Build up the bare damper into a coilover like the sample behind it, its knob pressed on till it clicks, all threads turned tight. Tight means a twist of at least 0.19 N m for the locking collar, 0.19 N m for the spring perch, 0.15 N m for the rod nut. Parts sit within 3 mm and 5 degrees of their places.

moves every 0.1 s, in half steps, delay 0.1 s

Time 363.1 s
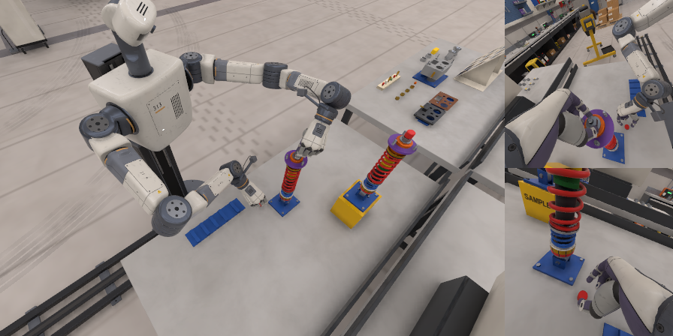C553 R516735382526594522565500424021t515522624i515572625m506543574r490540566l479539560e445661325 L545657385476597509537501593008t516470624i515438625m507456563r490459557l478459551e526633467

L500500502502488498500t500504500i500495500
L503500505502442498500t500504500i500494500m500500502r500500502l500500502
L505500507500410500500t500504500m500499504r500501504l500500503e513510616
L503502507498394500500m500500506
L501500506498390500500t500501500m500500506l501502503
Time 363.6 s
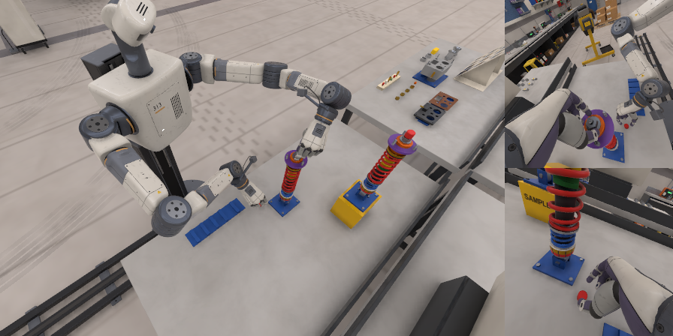C553 R516735382526594522565500424021t515522624i515572625m506543574r490540566l479539560e445661325 L545657385475597507523499597017t516475625i515431625m507456567r491459560l478460554e527633472

L497500505498394500500m500501504r500500502l501502503
L497498503500396500500m499501503l501501504
L497500503500398500500r500500502
L498500502500400500500r500500502
L496500501498400500500t500495500i500505500r499500503
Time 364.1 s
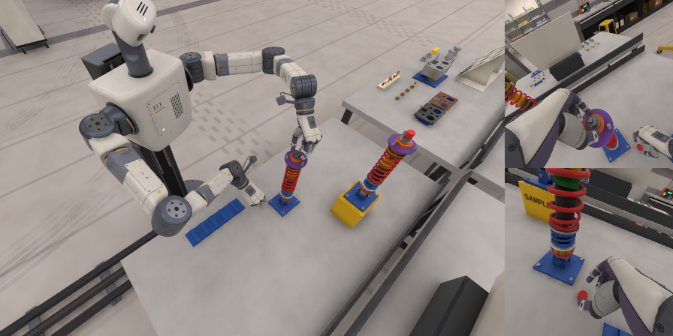C553 R516735382526594522565500424021t515522624i515572625m506543574r490540566l479539560e445661325 L545657385480597485439499579018t515477624i515430625m506457574r491460563l479461559e526629492

L496498501498394500500e502466462
L496500501500398500500t500495500i500505500
L498498500500416500500t499495500i499500500
L498500500500442500500
L500500500500468500500t500495500
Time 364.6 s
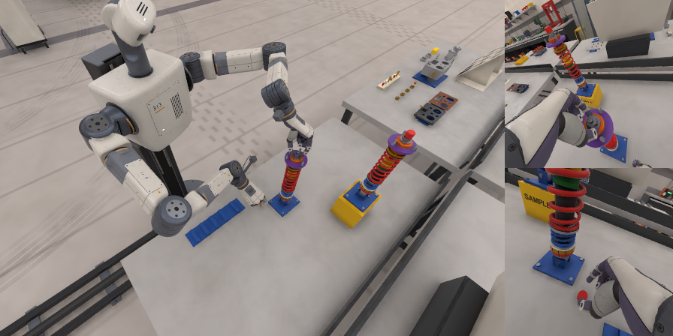C553 R516735382526594522565500424021t515522624i515572625m506543574r490540566l479539560e445661325 L544657385499596474400500506010t515470625i515433626m506457574r490460566l479461560e526622482

L502500500502496500500t501496499i501506499e499490496
L504500501502524500500t501491497i501512497m500500497r500500497l500499498
L506502501502552500500t501487495i502515495l501500497
L504502499500580502500t501486495i502513496m501500497r500500497l501500497
L504500499500598502500t501485495m500500497r500500497l501500497
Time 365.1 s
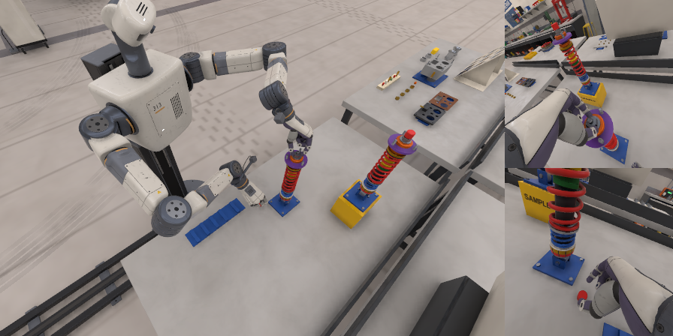C553 R516735382526594522565500424021t515522624i515572625m506543574r490540566l479539560e445661325 L544657385497597475401500513007t515469624i515437625m506457572r490460564l479461558e526622484

L504500499500604502500m500500497r500500497
L505500497498602500500t501486496m500500497r500500497l500500498e499526524
L503500495498602500500i502513496m500500497r500499497l500500498
L503500495498602500500
L503500495500604502500m500500497r500499498l500499498
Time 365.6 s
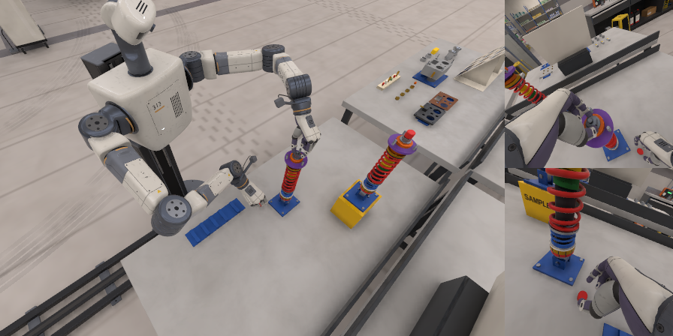C553 R516734382527594522565499424021t515522624i515572625m506543574r490540566l479539560e445660325 L545657385478597488450500586007t515469624i516437625m506457567r490460559l479461554e526630490

L501500494500606500500
L499500494498610500500
L497500493498608500500t500489497i501510497m500499499r500499499l500499499
L497500495500594500500t500496499i500504499l500500499
L497500495500572500500t500501500i500499500m500500501r500500501l500500501
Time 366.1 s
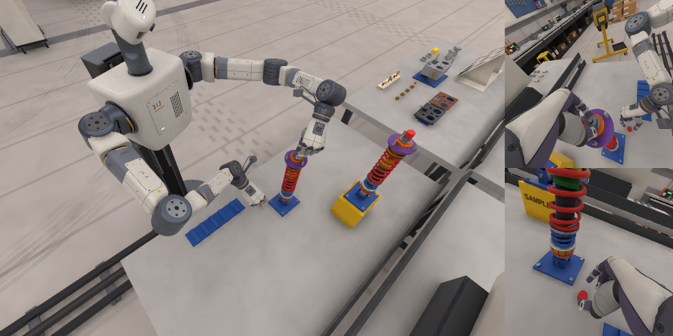C553 R516735382526594522565500424021t515522624i515572625m506543574r490540566l479539560e445661325 L545657385475597506526500597007t516469624i515437625m506456564r490459557l478460552e527633472

L498500498500542500500t500503500i500497500r500501501l500501501
L498500500t500504500i501495500
Li500496500
Li500499500
Lt500502500i500499500m500500503r500500502l501500502
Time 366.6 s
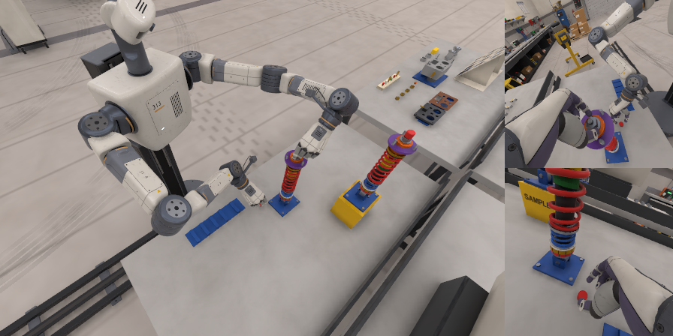C553 R516735382526594522565500424021t515522624i515572625m506543574r490540566l479539560e445661325 L544657385478597514557501582015t516474624i516432625m506456565r490460558l478460553e525631458

L500500500502490498500m500500506l501501504
L502500502502472498500t499501500i499498501m500500506r500499504l501500503
L503500505500444498500t499501500m500500505r500500504l500500502
L503500507500418500500m500500502l500500502
L503500507498400500500m500500502r500500502e507514625
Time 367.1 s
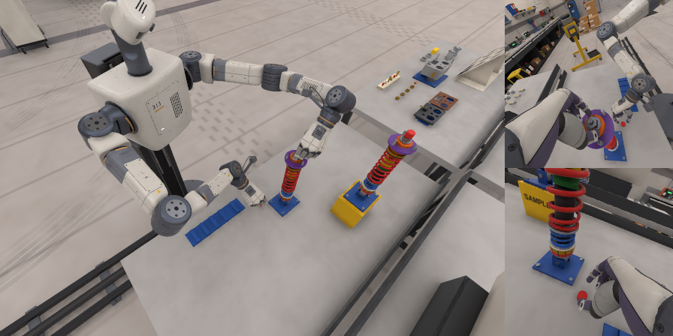C553 R516735382526594522565500424021t515522624i515572625m506543574r490540566l479539560e445661325 L545657385477597511542499591017t515476624i515430626m506457572r490459562l479461556e526632465

L501500506498392500500r500500502l500500502
L497500505498390500500r500500502
L495498503498394502500l501500502
L495498503498400502500
L496500501500400502500e499486516
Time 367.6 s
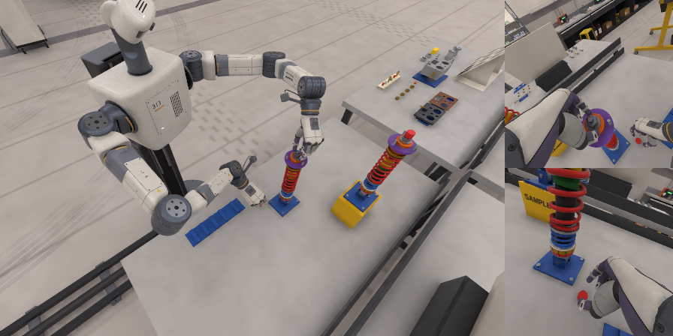C553 R516735382526594522565500424021t515522624i515572625m506543574r490540566l479539560e445660325 L545657385478597487450500587018t515476624i515430626m507457573r490460566l479461559e526631492

L496500501500400500500t500495500i500507500m500500501
L496500501500396500500
L498498502500394500500t500495500i501508500
L498500500500410500500t500496500i500503499
L498500500500432500500t501498499i501506498
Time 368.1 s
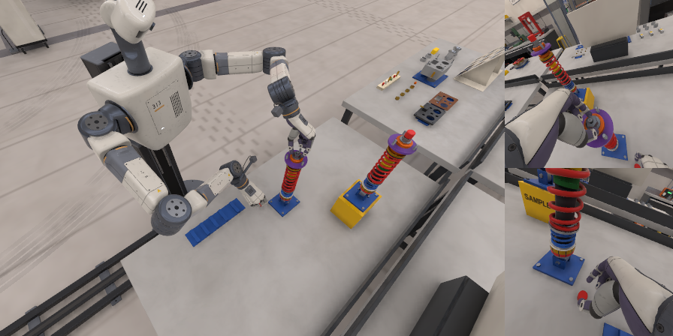C553 R516735382526594522565500424021t515522624i515572625m506543574r490540566l479539560e445660325 L544657386492597475404500529011t515472625i515434626m507457574r490460566l479461560e527629487

L498500500502462500500t501493498i501510497m500500498r500500499l500500499
L500500502502486500500t501488496i502515496m500500497r500500497l500500497
L500500500502516500500t501486496i502515495m500500497
L502500500500542500500m500500497r500500497l501500497e498500536
L502500500500572502500m500500497r500500497l501499497
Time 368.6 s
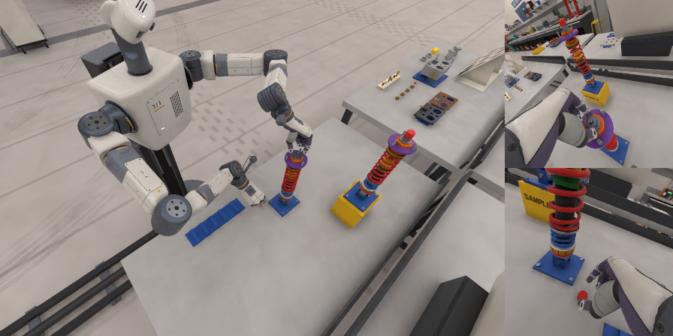C553 R516735382526594522565500424021t515522624i515572625m506543574r490540566l479539560e445660325 L545657385499597474400500505008t515470624i515438625m507457571r490460563l479461557e527627482

L502500500500594502500i502514496m500500497
L504500499500604500500m500500497r500500497l500500498
L503500497500608500500m500500497l500500498
L503500497500606500500m500500497r499499497l500500498
L503500497498604502500
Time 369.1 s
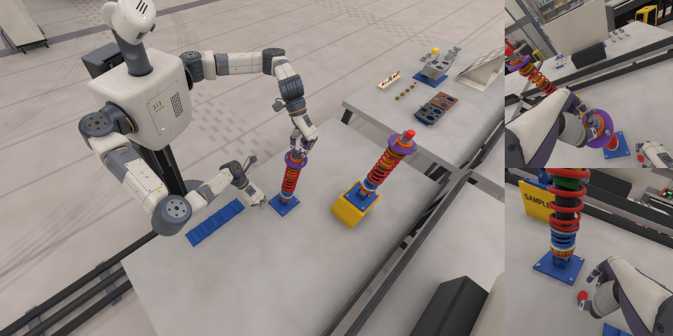C553 R516735382526594522565500424021t515522624i515572625m506543574r490540566l479539560e445661325 L545658385482597482427500568008t515470624i515437626m507456567r491460559l479460554e526631491

L501500496498606502500m500500497l500499498
L501500496500608502500
L499500496500610500500m500499498r500499499l500499499
L499500496498608500500t501489497i502513496e497482383
L497500495498594500500t501495499i501505499
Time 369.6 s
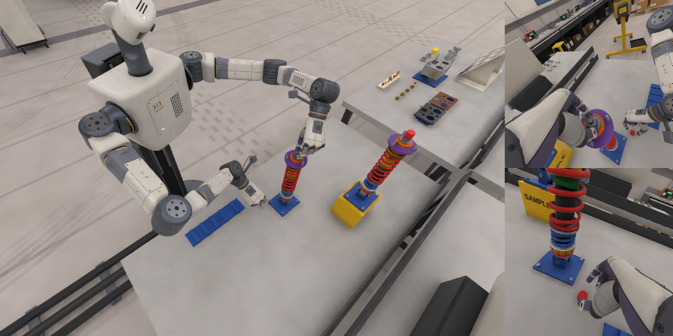C553 R516735382526594522565500424021t515522624i515572625m506543574r490540566l479539560e445661325 L545658385474596502507499600008t515470624i515437626m507456563r490459557l478459551e527636477

L498498498498574500500t500501500i500499500m500501501r500501501
L498500500500544498500t500502500i500497500
Lt500504500i500495500
Lt500506500i500493500m500500504r500500502l500500502
Li500495500m500500506l500501503
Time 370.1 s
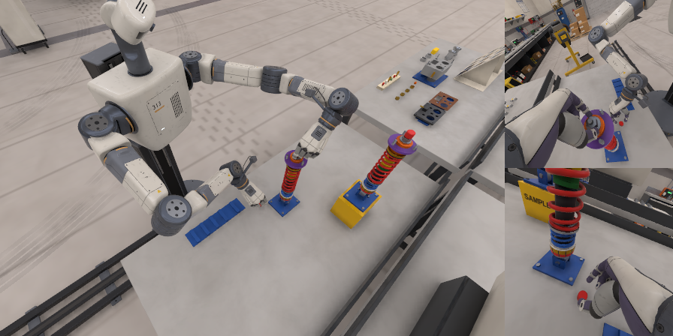C553 R516735382526594522565500424021t515522624i515572625m506543574r490540566l479539560e445661325 L544657385479597514557500582013t515473624i515434626m507457564r490459557l478459551e525632458

Lt500501500i500498500m499500506r500501506l501503504
L500500500500492500500m499500506l501502505
L502500500500472500500t500499500r500500503
L503500503500446500500r500500502l500499503
L503500507500416500500m500499502r500500502l500500502
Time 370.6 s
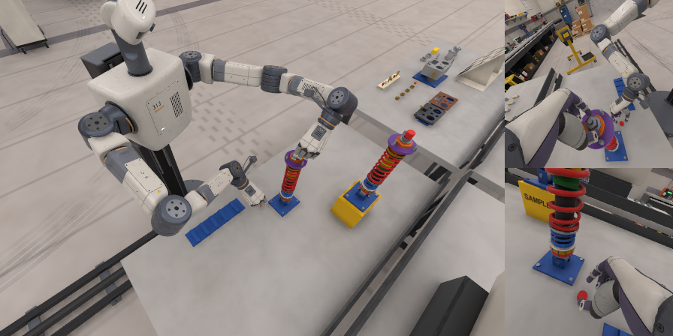C553 R516735382526594522565500424021t515522624i515572625m506543574r490540566l479539560e445661325 L545657385478597513551500586018t515476624i515430626m506457572r490460563l479461557e525632461

L503500507500394500500r500500502e509512625
L500500508498386500500
L497498505498388500500
L495498503498394500500
L496500501500396502500
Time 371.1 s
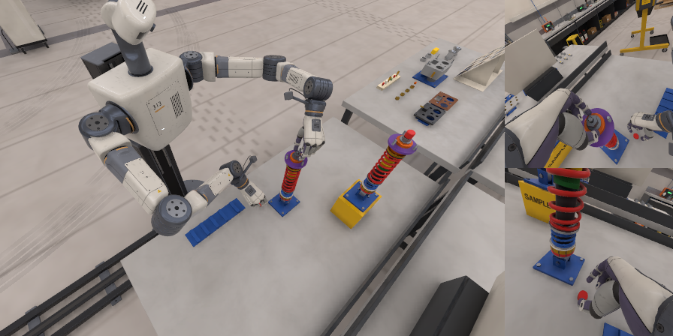C553 R516735382526594522565500424021t515522624i515572625m506543574r490540566l479539560e445661325 L545657385477597491464500593018t515476624i515430626m506456574r490460566l479461559e526633490

L496502501500394502500e500490510
L497500503500390500500t500497500i500505499
L496498501500388500500t500496500i500506499
L496498499500386500500t500496500i500506500
L496500499500400500500t500496500i500499500
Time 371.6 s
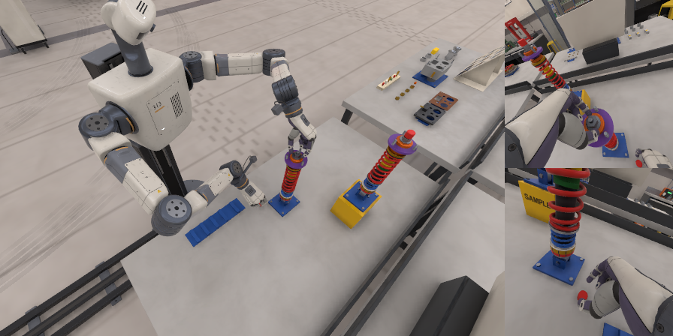C553 R516735382526594522565500424021t515522624i515572625m506543574r490540566l479539560e445661325 L545657386492597475405500530013t515473624i515434625m506456574r490460566l479461559e527630485

L496500499500422498500t500496500
L498500502502452498500t500496500
Lt500501500i499500500
Lt501489497i501512497m500501499r500500499l500500499
Lt503475490i504526490m500500497r500500497l501499498
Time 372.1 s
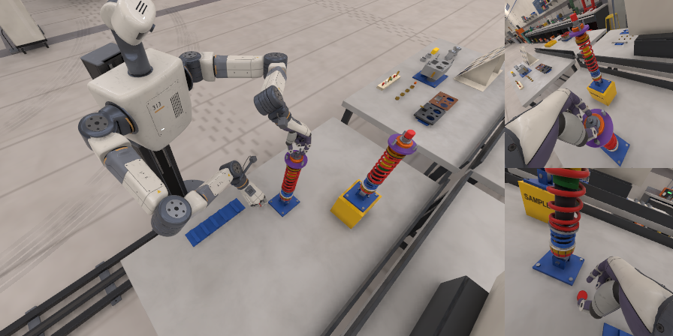C553 R516735382526594522565500424021t515522624i515572625m506543574r490540566l479539560e445661325 L544657385505597474401501484011t515470624i515433625m506456574r490460566l479461559e527628475

L502500500500514502500t505463481i507535482m500500497l501499497
L504500499500534502500t504464482i506533483m500500497r500500497
L506500499500562500500i506533483m500500497r500500497l500500498e500504557
L506500499500586500500m500500497r500500497l500500498
L506500499500600500500m500500497r500500497l500500498
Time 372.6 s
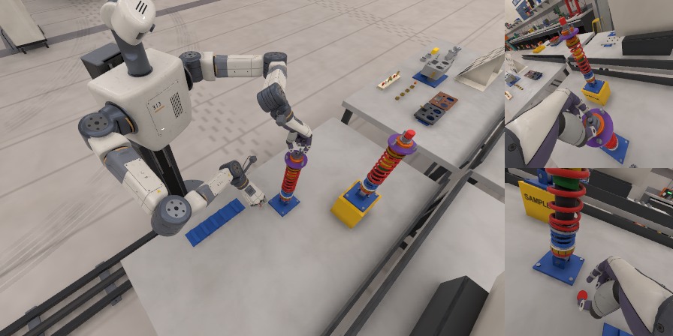C553 R516735382527594522565499424021t515522624i515572625m506543574r490540566l479539560e445661325 L544658385499597474400500504006t515467623i516437624m506456570r490460562l479460556e527629480

L507500497500604502500
L505500495498604500500m500500497r500499497l500499498
L505500495498602500500
L503500495498588500500t505465482m500500497l500499498
L501500494498568502500e503510478
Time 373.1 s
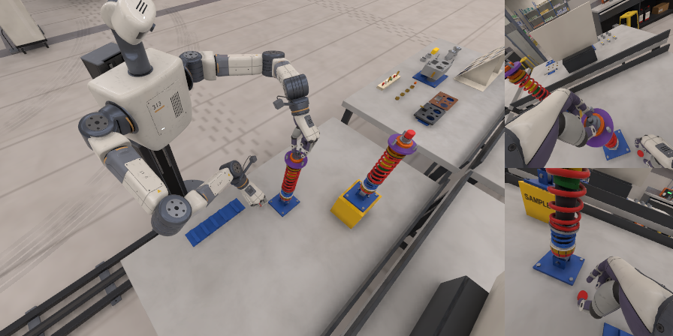C553 R516735382526594522565499424021t515522624i515572625m506543574r490540566l479539560e445661325 L545658386480597484436499577006t515467623i516437624m506456566r490459558l478459553e526634491

L501498496498542500500m500499498r499499499l500499499
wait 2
Lr500498499
hold
Lt502477491i503521492r500499500
Lt500496499i500504499r500501500
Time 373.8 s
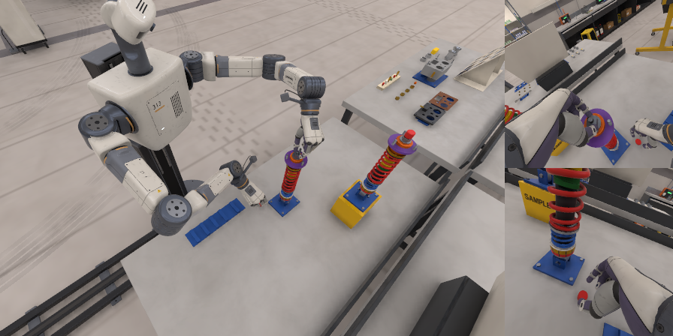C553 R516735382526594522565500424021t515522624i515572625m506543574r490540566l479539560e445661325 L545658385476597490464500593007t517468624i516437624m506455563r490457556l478458551e526635488

Lt500502500i500498500
L498500498t500503500i500496500r500501500
Lt500503499i500496500
Li500497500
Li500502500
Lt500504500i500501500m500501503r500501502l500501502
L500500500500494500500t500504501i500499501m500501507r500501503l501502503
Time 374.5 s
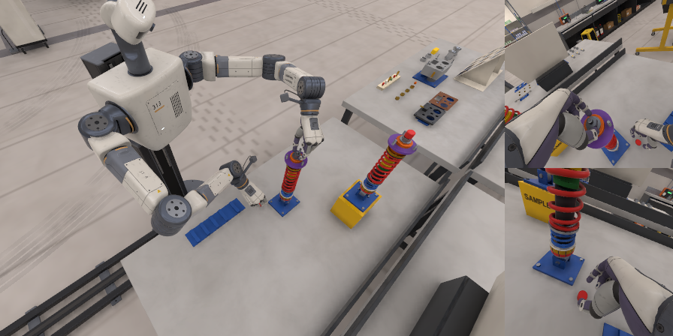C553 R516735382526594522565500424021t515522624i515572625m506543574r490540566l479539560e445661325 L545658385476597490464500593013t516473623i516434624m506455563r490458556l478458551e526635488

L500500502500474500500t499503501m500502507r500501507l501503504
L499500504500448500500i499497501l501501504
L497500503500422500500m500501503r500500504l500500504
L495500503500406500500t499495500i499505500m500499504r500500504l500500504
L495500503500396500500
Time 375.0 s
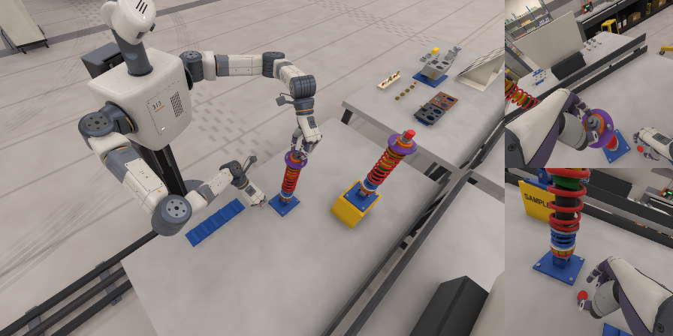C553 R516735382526594522565500424021t515522624i515572625m506543574r490540566l479539560e445661325 L545658385481597483432500573017t515476624i515430626m506458571r490460564l478461558e526633491

L496498501500396500500i501506500e505470460
L496498499500412500500t500497500i500501499
L496498499500438500500t500497500
L498500500500468500500t500496500i500499500
L500500500500488500500t500499500
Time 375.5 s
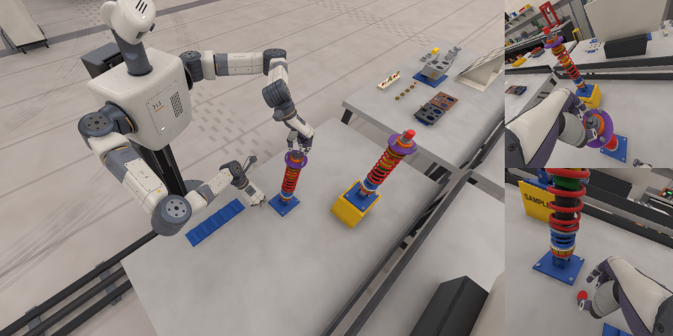C553 R516735382526594522565500424021t515522624i515572625m506543574r490540566l479539560e445660325 L544657385496597474401500515010t515471624i515435625m506456574r490460566l478461560e527628484

Lt501491497i501510497m500500499r500500499l501500499
L502500500502504500500t503476491i504524491m500500497r500500497l501500497
L502500500502518500500t505464482i507535482
L504500501500536500500t505464482m500500497r500500497l501500497
L504500499500558500500t504463482i506534482m500500497r500500497l501500497
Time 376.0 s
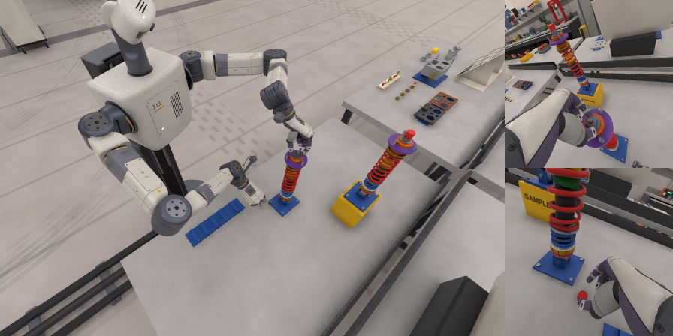C553 R516735382526594522565500424021t515522624i515572625m506543574r490540566l479539560e445661325 L544658385496597475401500517006t516468623i515438624m507456572r490460563l479461557e527629485

L504500499500574500500m500500497r500500497e494512546
L505500497500582502500m500500497r500500497l500500498
L503500497498584502500m500500497r500500497l500500498
L503500495498584502500
L501500494498580500500m500500497r500499498l500499498
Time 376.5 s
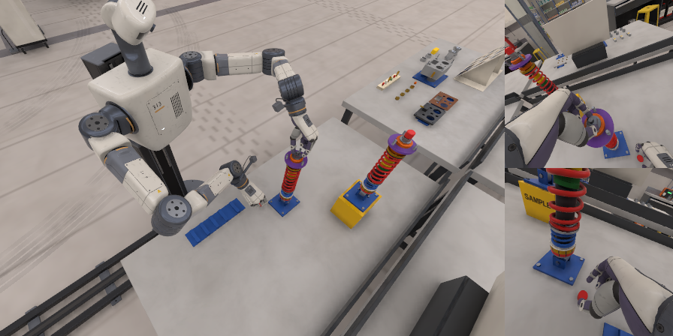C553 R516735382526594522565500424021t515522624i515572625m506543574r490540566l479539560e445661325 L545658386483597481425499566006t518468624i516438624m507456567r490460559l479461554e526632491

L499498494500566500500
L497498495500548500500t497463482m500500497
L495498497500526500500m500499498r499499499l500499499
hold
Lt495463481l500499499
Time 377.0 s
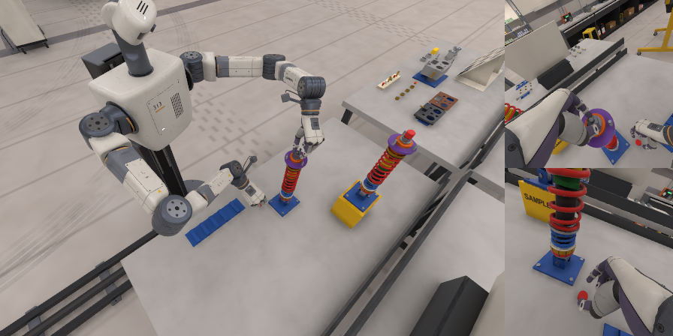C553 R516735382526594522565500424021t515522624i515572625m506543574r490540566l479539560e445661325 L545658385476596490464500593006t522468624i515438624m507455563r490459557l479459551e526635488

Lt494464481i507534482r500499499
hold
L495498497500506500500
L495498497500512500500t493464482r500499499l500499500
L495498497502518500500e500496490
L495498497502520498500
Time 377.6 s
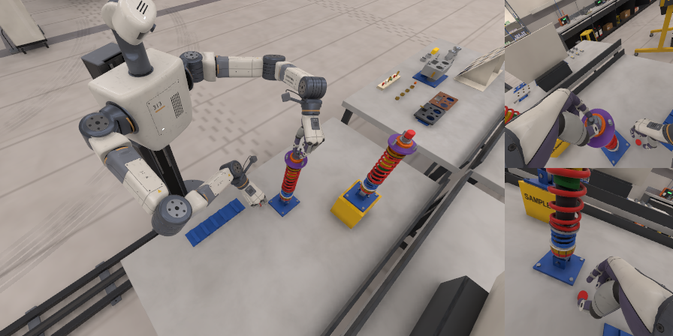C553 R516735382526594522565500424021t515522624i515572625m506543574r490540566l479539560e445661325 L545658385475596490466501594006t522468624i515438624m507455563r490458556l478458551e526636488

Lt492464482i507535482
L495498497500508500500
Lt491464481
hold
hold
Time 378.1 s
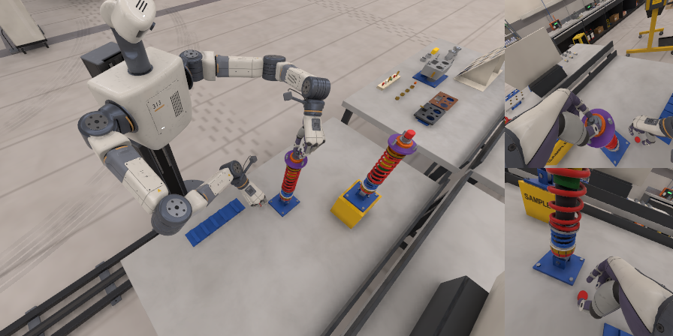C553 R516735382526594522565500424021t515522624i515572625m506543574r490540566l479539560e445660325 L546658385475596492474501597007t522468624i515438624m507455563r490457556l478458551e527635486

Lt496475490i505524490
Lt498494498i501506498
Lt500501500i500499500
Lt500503500i500496500
Lt499508499i500493500m500500501r500500501l500500501
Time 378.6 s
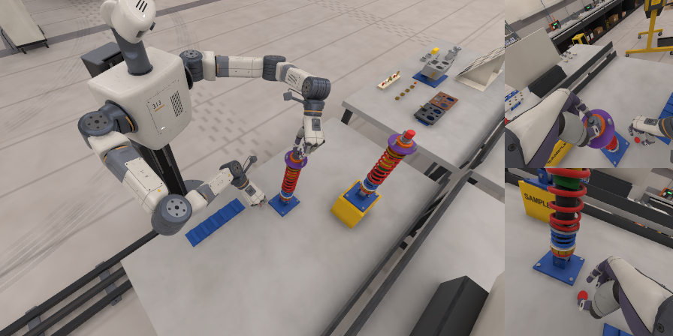C553 R516735382526594522565500424021t515522624i515572625m506543574r490540566l479539560e445660325 L545657385475596493475501597011t521471624i515435625m507455563r490457556l478458551e527635486

L498500502t496509500i500491501m500501505r500502504l500502503
Lt495506500i500495501m500500506r500503505l501502505
Lm500500506r500502506l501502506
Lt497499500i500501500m499500506
hold
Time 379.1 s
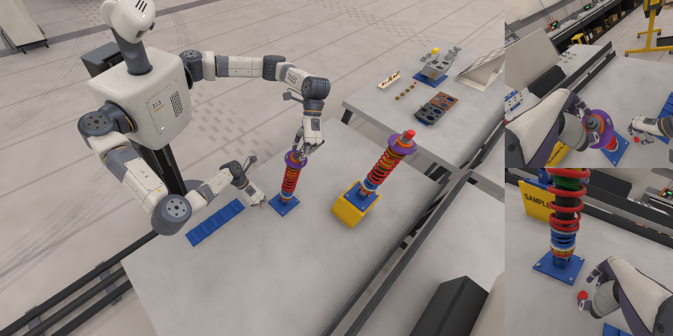C553 R516735382526594522565500424021t515522624i515572625m506543574r490540566l479539560e445660325 L545657385475597493475501597022t517479624i515428625m507456570r490460562l478460557e527635486

Lr500500502l500500502
Lm500500502r500500502
Lr500500502
Lt500499500i500502500r500500502
L500500500500512500500t500495499i500505499r500500501
L500500498500528500500t499500500i500501500
L501502496502552500500t500494499i500507499m500500499
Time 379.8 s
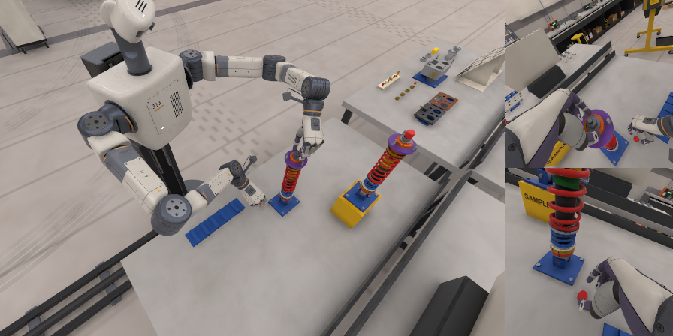C553 R516735382526594522565500424021t515522624i515572625m506543574r490540566l479539560e445660325 L545657385475597494477501597018t515476624i515430625m506456574r490460566l478460559e527635486

L501500494500572500500t500502501i500499501m500501500
L499500496500572500500t500497500i500504500
L499498496500560500500t500498501i500503501m500500501
L498500500500538498500t500496500i500505500
Lt500496500i500505500
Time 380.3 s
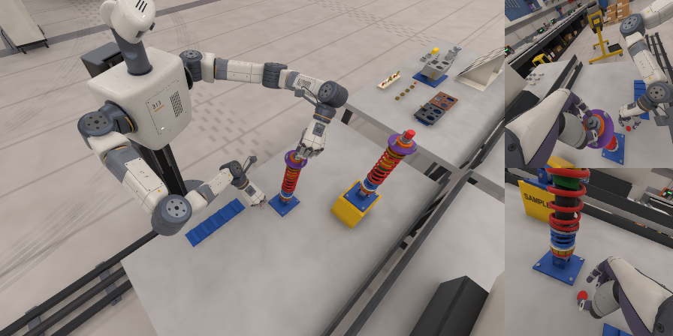C553 R516735382526594522565500424021t515522624i515572625m506543574r490540566l479539560e445660325 L545658385475597508530500595012t515473624i516435626m506457574r490460566l478460559e526635468

L500500502500504500500t499500500i500507500
Lt500496499i500506498
L502500500500486500500t502480494i504521492m500500497r500499498l501500499
L502500502500466500500t504466486i507533483r500500497l501500497e504502546
L503498505500438500500t505461481i507536479m500500497r500500497
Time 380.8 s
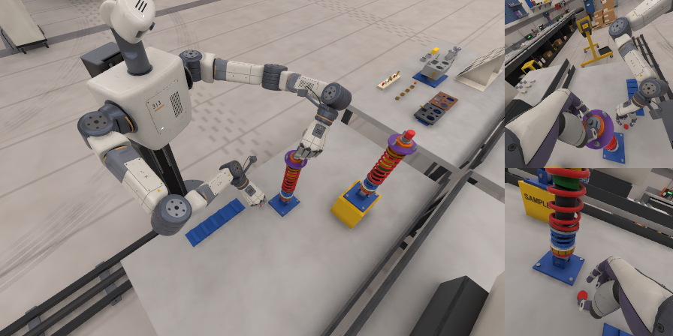C553 R516735382526594522565500424021t515522624i515572625m506543574r490540566l479539560e445660325 L545658385475597508532500595008t515471624i516439626m506456574r490460565l479460559e526635468

L501498506500416500500t506461481i507537479m500500497r500500497
L503500507500400498500m500500497r500500497l500500498
L503500507498396500500t512463482m500500497r500500497l500500498
L505500505498392500500t516464483m500500497r500500497l500499498
L507500508498392500500e496468538
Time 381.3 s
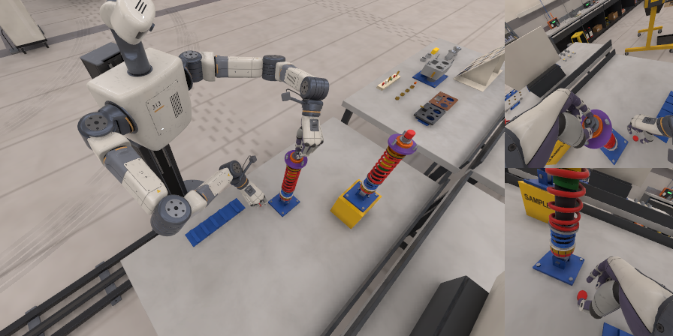C553 R516734382527594522565499424021t515522624i515572625m506543574r490540566l479539560e445661325 L544658385476597492466499594004t504467622i517440625m506456569r490460561l479460555e527635487

L505500507500392498500t520465483m500500497r500499497l500499498e499462506
L503500507500394498500
L501500506500408498500t518464483m500500497l500499498
L501500506498426500500t514467485i505535482r500499499
L499500504500454500500t503483495i502517494m500499500
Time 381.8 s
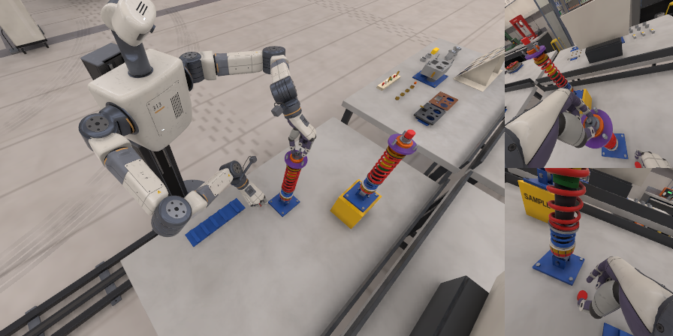C553 R516735382526594522565500424021t515522624i515572625m506543574r490540566l479539560e445661325 L545658385490597476407500537006t513469624i516439626m506456565r490459557l478459552e526628488

L498500502500478500500t492499499i501499500m500500502r500500501l500501501
L498500500t492501499i501497500
Lt494503499i501496500
Lt499511500i500488500m500500503r500500502l501501502
Lt503511500i499488499m500500505r500502503l501502503
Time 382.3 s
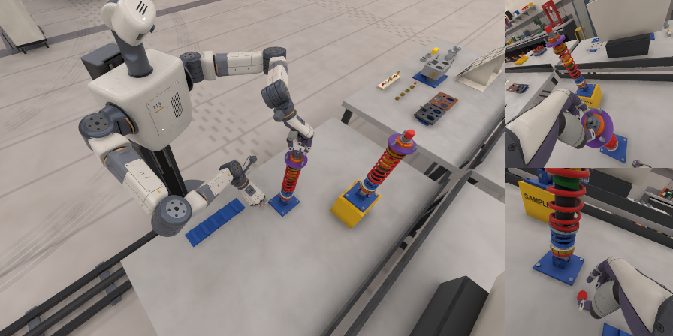C553 R516735382526594522565500424021t515522624i515572625m506543574r490540566l479539560e445661325 L545658386496596474401500517012t510472623i517435626m506456566r491459558l478459553e527627485

Lt504507501i498493500m500500506r500501506l501501505
Lm500500505
Lt502500500i499501500l500500503
Lt502500500m500500502r500500502l500500502
hold
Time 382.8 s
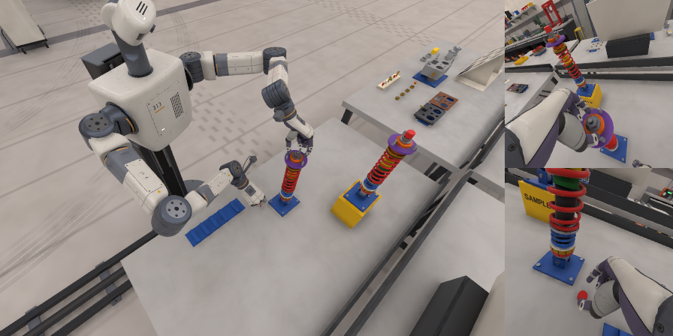C553 R516735382526594522565500424021t515522624i515572625m506543574r490540566l479539560e445661325 L545658385496597474401500517025t514481624i515425626m506456573r491460564l479461558e527627484

Lr499500502l500500501
hold
hold
L500494500496514501500t501509500i500491500
L502488500491530502500t501523500i500479500
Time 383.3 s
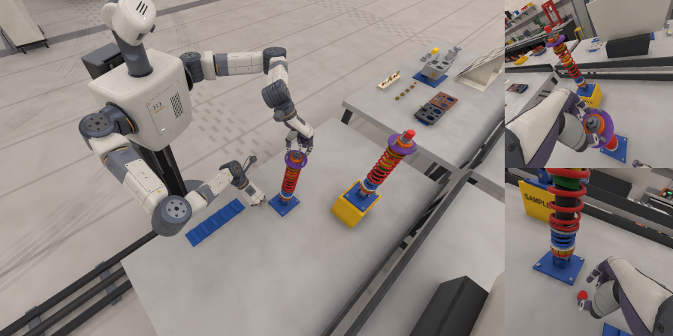C553 R516735382526594522565500424021t515522624i515572625m506543574r490540566l479539560e445661325 L545658385495596474402500518025t515481624i515425625m506456574r490460566l479461560e527627485

L503484503487542503500t501530499i500474500
L505486503487544505500t500520499e494510544
L503490503486544507500t499507499
L504494501486542507500
L504498501486542507500
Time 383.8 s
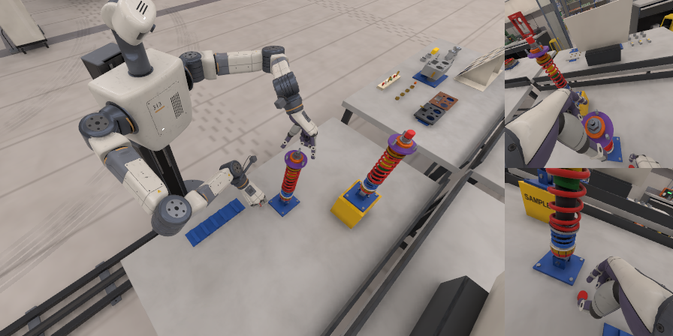C553 R516735382526594522565500424021t515522624i515572625m506543574r490540566l479539560e445661325 L545654386483594469411500547067t515510624i515398625m506456574r490460566l479461560e526630493

L504500499488542510500
L506502499490542510500
L504502499490542510500
L504502499490542510500
L502502498492542510500
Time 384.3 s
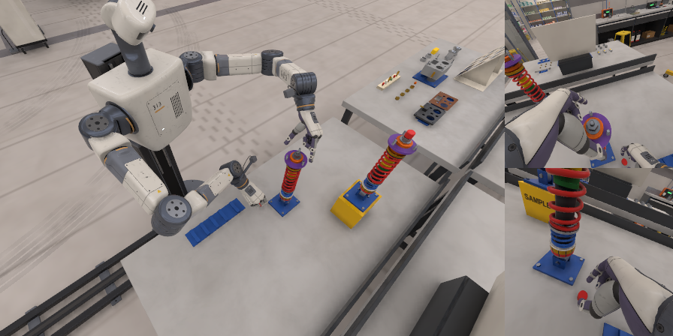C553 R516735382526594522565500424021t515522624i515572625m506543574r490540566l479539560e445661325 L545654385464588469436500577066t515509624i515398625m506456574r490460566l479461560e525637495

L502504498493542513500
L503506497493540513500
L503518497494530509500
L502530498497520505500
L500538500e499512494
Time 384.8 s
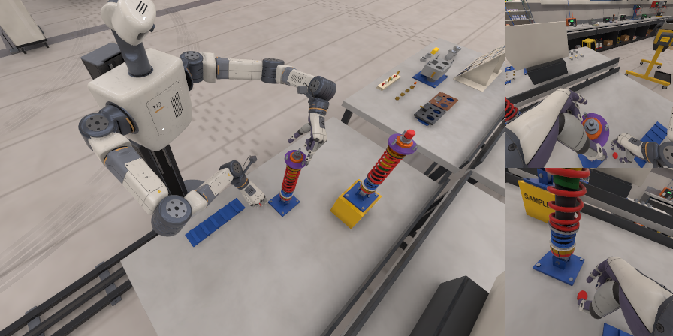C553 R516735382526594522565500424021t515522624i515572625m506543574r490540566l479539560e445661325 L545655385448583477460500592066t515509624i515398625m506456574r490460566l479461560e526641489

L502538500
L500538500
L500534500t501493501i500507501
L500522500
Lt500494500i500506500
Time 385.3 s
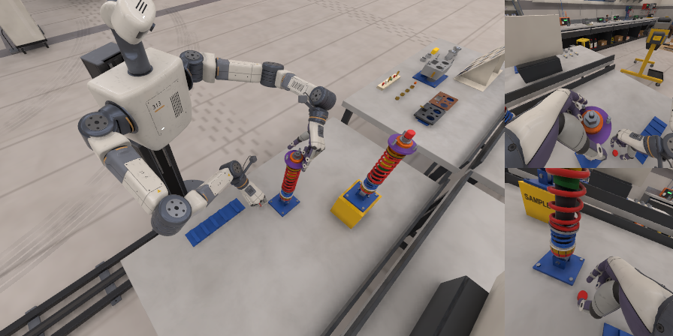C553 R516735382526594522565500424021t515522624i515572625m506543574r490540566l479539560e445661325 L545665385446582479464500593061t515505624i515402625m506456574r490460566l479461560e525645488

Lt500496500i500504500
Lt500496500i500504500
Lt500499500i500505500
Lt500496501
Lt500488501i500510501m500500498r500499498l500500498
Lt501481501i501516501m500500497r500500497l501500497
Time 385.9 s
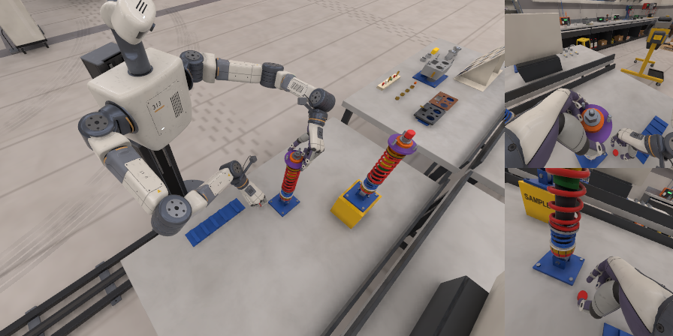C553 R516735382526594522565500424021t515522624i515572625m506543574r490540566l479539560e445661325 L545665385447582479464500593054t515501625i515408625m506456574r490460566l479461559e525645488

Lt501481500i501517501m500500497
Li501518500m500500497r500500497l501499497
Lm500500497r500500497
Lt500482500m500500497l500500498
Lm500500497r500500497l500500498
hold
Lm500500497r500499497l500499498
